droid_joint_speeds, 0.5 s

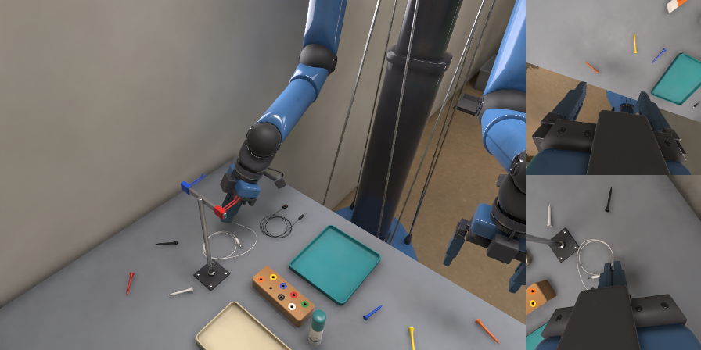R joints -4 4 82 -18 -65 46, 540 -248 54, 38 -26 -89, -60 -80 -3, 5. L joints 9 14 97 0 -111 -9, 507 280 182, 0 0 -100, 0 -100 0, 94. Torso joints 805. Camera 1026 148 728, -65 -39 -66, -51 86 0

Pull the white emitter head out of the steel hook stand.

[0.24, 0.52, -0.83, 0.13, 0.13, -0.10, 1.00, 0.00, -0.01, 0.01, 0.00, 0.00, 0.00, 0.00, 0.000]
